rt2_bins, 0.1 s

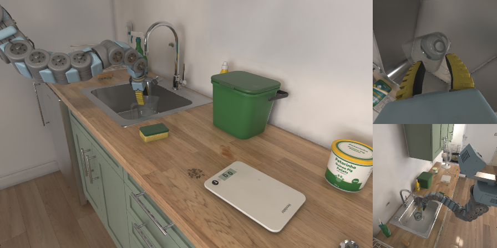R 681 -82 910, 30 26 -92, -68 -61 -40, 51. Base. Camera 102 -1138 1371, 57 69 -45, 78 -62 4

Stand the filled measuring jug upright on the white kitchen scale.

0 128 128 117 128 128 128 116 128 128 128
